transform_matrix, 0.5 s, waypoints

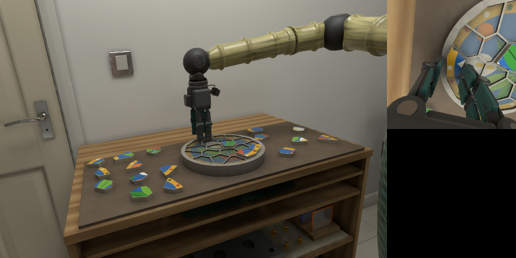R 746 -39 74, 0 0 -100, -96 29 0, 40. Base. Camera 74 440 343, 79 -53 -30, -57 -82 -7
matrix: -0.288 -0.958 -0.003 0.746 -0.958 0.288 0.000 -0.039 0.001 0.003 -1.000 0.074; gripper: 0.040
base: 0.000 0.000 0.000

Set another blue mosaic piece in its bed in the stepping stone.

matrix: 0.177 -0.984 0.000 0.812 -0.984 -0.177 -0.002 0.137 0.002 0.001 -1.000 0.081; gripper: 0.051
base: 0.000 0.000 -0.001
